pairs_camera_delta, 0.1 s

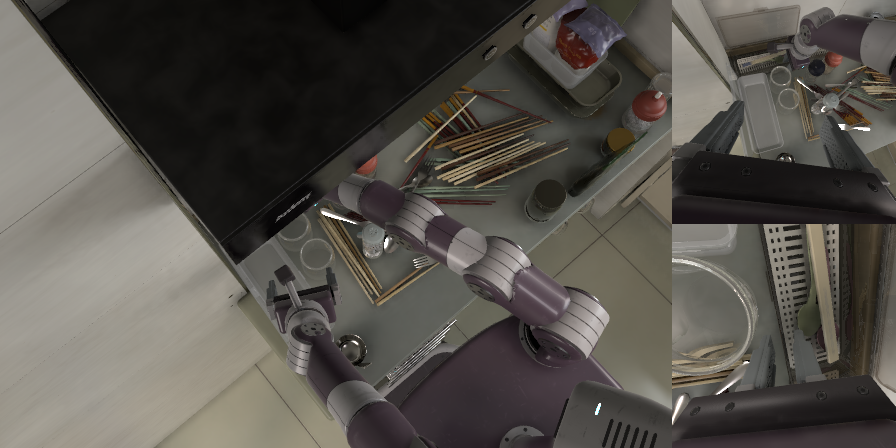R -92 -61 1630, -16 17 97, -64 -77 3, 25. L -61 106 1252, -10 -36 93, 98 -22 2, 94. Base. Camera 1579, -4 -30 -95

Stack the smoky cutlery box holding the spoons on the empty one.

R: position x=+0 y=+0 z=+0 rotation rx=+0.1 ry=-0.1 rz=+0.0 | L: position x=+0 y=+0 z=+0 rotation rx=-0.1 ry=-0.1 rz=+0.0 | base forward=+0 left=+0 turn_left=+0.0
